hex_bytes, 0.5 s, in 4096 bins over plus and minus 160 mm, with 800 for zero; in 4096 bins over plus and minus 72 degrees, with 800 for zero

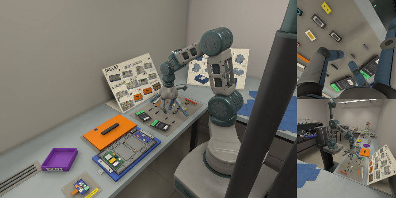R 89 600 869, -1 100 0, -63 -1 -78, 23, tips 0 -21 157, 124 0 138, 0 21 157, -124 0 138. Base. Camera 1473, -2 52 86, 100 4 0

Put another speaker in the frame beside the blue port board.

8BC5558757FD8077D6DB1800800800800800800800800800800800800800800800
